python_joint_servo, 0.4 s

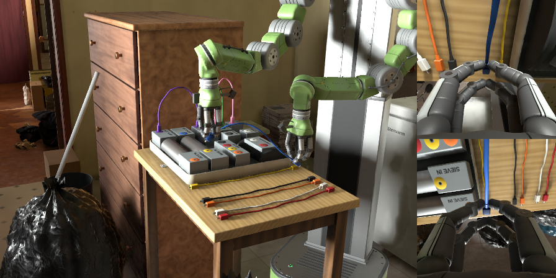R joints 5 27 28 49 48 -131 -11, 619 -243 188, -1 1 -100, 60 80 0, 3, tips 19 -9 146, 18 10 146, -18 5 146, -18 -6 145. L joints -43 -21 48 65 37 -113 139, 343 -46 59, 0 0 -100, -51 -86 0, 2, tips 18 9 146, 18 -9 146, -18 -6 146, -18 5 146. Torso joints 818. Base. Camera 1800 549 636, -79 -53 -31, -56 83 0
right.servo_j([0.085, 0.466, 0.490, 0.849, 0.834, -2.278, -0.184])
right.gripper.move(0.003)
right.move_thumb(0.019, -0.009, 0.146)
right.move_index(0.018, 0.010, 0.146)
right.move_middle(-0.018, 0.005, 0.146)
right.move_ring(-0.018, -0.006, 0.145)
left.servo_j([-0.746, -0.369, 0.842, 1.143, 0.649, -1.969, 2.430])
left.gripper.move(0.002)
left.move_thumb(0.018, 0.009, 0.146)
left.move_index(0.018, -0.009, 0.146)
left.move_middle(-0.018, -0.006, 0.146)
left.move_ring(-0.018, 0.005, 0.146)
torso.move(0.818)
base.move(0.000, 0.000, 0.000)

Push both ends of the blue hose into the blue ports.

right.servo_j([0.084, 0.460, 0.607, 0.799, 1.040, -2.473, 0.352])
right.gripper.move(0.000)
right.move_thumb(0.019, -0.001, 0.143)
right.move_index(0.018, -0.002, 0.141)
right.move_middle(-0.018, -0.004, 0.141)
right.move_ring(-0.018, 0.004, 0.141)
left.servo_j([-0.639, -0.610, 0.913, 1.570, 0.657, -1.964, 2.164])
left.gripper.move(0.000)
left.move_thumb(0.018, -0.006, 0.138)
left.move_index(0.018, 0.013, 0.135)
left.move_middle(-0.018, 0.013, 0.134)
left.move_ring(-0.018, -0.014, 0.135)
